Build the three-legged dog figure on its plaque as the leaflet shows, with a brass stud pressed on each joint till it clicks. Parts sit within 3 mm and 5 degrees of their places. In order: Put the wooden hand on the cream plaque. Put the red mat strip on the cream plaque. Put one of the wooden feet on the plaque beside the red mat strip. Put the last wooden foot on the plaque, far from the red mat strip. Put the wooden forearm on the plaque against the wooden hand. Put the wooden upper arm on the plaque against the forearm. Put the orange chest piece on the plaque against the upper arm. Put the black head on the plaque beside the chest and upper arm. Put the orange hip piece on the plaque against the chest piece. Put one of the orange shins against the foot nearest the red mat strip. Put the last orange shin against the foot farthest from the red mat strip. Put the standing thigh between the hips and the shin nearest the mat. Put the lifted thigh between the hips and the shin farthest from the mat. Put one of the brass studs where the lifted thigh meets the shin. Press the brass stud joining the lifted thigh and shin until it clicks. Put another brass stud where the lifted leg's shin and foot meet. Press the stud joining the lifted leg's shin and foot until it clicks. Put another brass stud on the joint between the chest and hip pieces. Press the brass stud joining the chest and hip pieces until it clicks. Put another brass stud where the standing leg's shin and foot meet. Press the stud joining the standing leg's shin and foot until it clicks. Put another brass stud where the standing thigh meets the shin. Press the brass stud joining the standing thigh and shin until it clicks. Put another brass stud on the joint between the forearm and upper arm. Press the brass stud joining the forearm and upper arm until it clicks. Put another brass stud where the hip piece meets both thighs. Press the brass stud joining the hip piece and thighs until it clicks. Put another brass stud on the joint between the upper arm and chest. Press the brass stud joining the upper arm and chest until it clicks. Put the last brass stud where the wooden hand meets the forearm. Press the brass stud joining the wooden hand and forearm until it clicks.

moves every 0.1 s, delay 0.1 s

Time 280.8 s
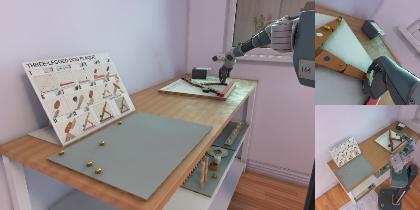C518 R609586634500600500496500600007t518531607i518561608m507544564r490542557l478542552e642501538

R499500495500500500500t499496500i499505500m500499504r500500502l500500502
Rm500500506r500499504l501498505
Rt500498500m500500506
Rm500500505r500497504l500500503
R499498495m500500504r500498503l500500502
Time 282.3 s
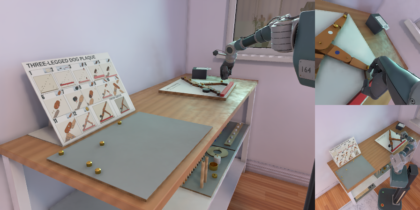C518 R609581624501598482496518598012t517528606i517566608m507544574r490540566l479539559e645497536

R500506497
R500507497
R499508496
R499509496i500501500
R499510496
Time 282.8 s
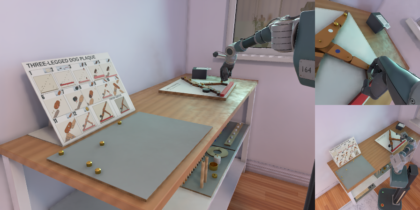C518 R609583624501599483496517599011t517528606i518564607m507544574r490540566l479539559e644499536

R499510496
Ri499503502
Ri499503503
Ri499504504
hold
Ri499505504
hold
R498503494i499506504
R496492492
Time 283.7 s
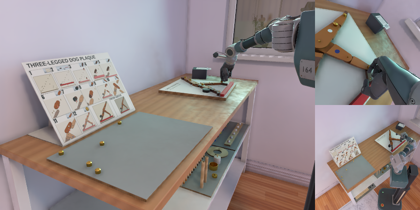C518 R609583625501599485497515599011t517528606i518563607m507544574r490540566l479539559e644499536

R488486482498498500500i499506503
R476485466499496500500i500502500
R466488451500495500500i500498498
R460494445501495500500i501496498
R457498443501494501500
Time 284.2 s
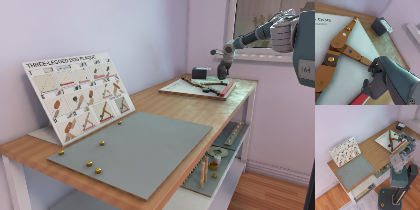C518 R599577611502599483491517598013t517528606i517568609m507544574r490540566l479539559e648487533

R456501443501494501500
R456501442501494501500i500500499
R456501442501494501500
R457501442500494501500e492507506
R457502442500494501500e489510508
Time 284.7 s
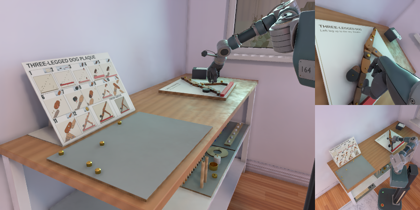C518 R577577583501599487480513597012t517528606i518566608m507544574r490540566l479539559e645483533

R456502442500494501500e485511510
R456502442501494501500e480510511
R456501442501493501500e475513512
R456501442501493500500
R456501442501494500500
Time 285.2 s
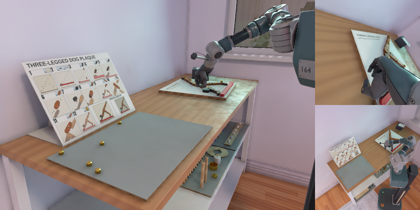C518 R555577555501599489470511595012t517528606i518566607m507544574r490540566l479539559e633489539

R456502442501494501500
R457502442501494501500
R456501443501494501500
R456501443501494500500
R456501443501493500500
